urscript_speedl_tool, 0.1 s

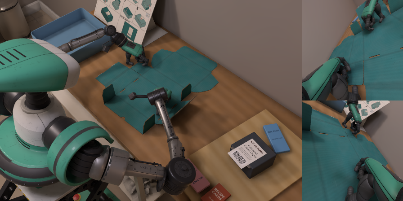R -41 1157 954, 1 100 2, 10 -2 99, 30, tips 15 16 107, 16 78 108, 6 44 74, -10 40 66, -22 39 60. L -136 1156 1215, 13 99 -5, -93 14 33, 29, tips 16 -16 107, 16 -77 107, 6 -43 74, -10 -40 66, -21 -39 60. Base. Camera 1157, -5 76 65, 100 6 0

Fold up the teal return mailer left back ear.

speedl(in_tool([0.000, 0.000, 0.000, 0.00, 0.00, 0.00]), a=5) # right
rq_move(170) # right
set_thumb([0.000, 0.000, 0.000]) # right
set_index([0.000, 0.000, 0.000]) # right
set_middle([0.000, 0.000, 0.000]) # right
set_ring([0.000, 0.000, 0.000]) # right
set_little([0.000, 0.000, 0.000]) # right
speedl(in_tool([0.016, -0.034, -0.002, 0.00, 0.00, 0.00]), a=5) # left
rq_move(180) # left
set_thumb([0.000, 0.000, 0.000]) # left
set_index([0.000, 0.000, 0.000]) # left
set_middle([0.000, 0.000, 0.000]) # left
set_ring([0.000, 0.000, 0.000]) # left
set_little([0.000, 0.000, 0.000]) # left
set_base([0.000, 0.000, 0.00])
